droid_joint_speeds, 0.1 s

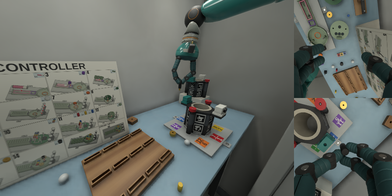R joints 23 109 -20 102 114 -76 -26, 367 -485 212, 4 14 -99, 81 58 11, 0, tips 0 -8 144, 12 13 147, -12 1 143. L joints 101 59 -70 95 -77 97 29, 478 164 289, 0 0 -100, 87 -50 0, 62, tips 0 40 145, 12 -39 146, -12 -39 146. Torso joints 476. Base. Head -46 20. Camera 172 -67 289, 65 -67 -34, -72 -70 0

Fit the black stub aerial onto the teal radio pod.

[-0.10, 0.47, -0.59, 0.04, 0.50, 0.59, -0.58, 1.00, 0.000, 0.000, 0.000, 0.000, 0.000, 0.000, 0.000, 0.000, 0.000, 0.03, 0.00, 0.01, 0.01, 0.00, 0.02, 0.02, 0.50, 0.000, 0.000, 0.000, 0.000, 0.000, 0.000, 0.000, 0.000, 0.000, -0.006, 0.000, 0.000, 0.00, 0.00, 0.00]
